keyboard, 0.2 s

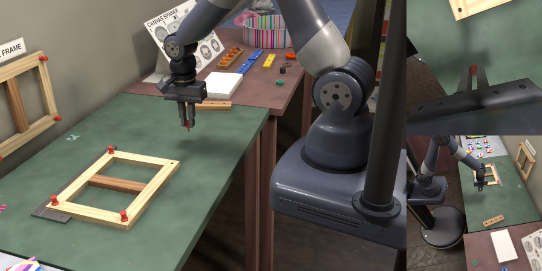R -72 531 1079, 1 100 1, -93 1 37, 13. Base. Camera 615, -3 47 88, 100 5 0

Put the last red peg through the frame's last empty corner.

> a18 s45 x13
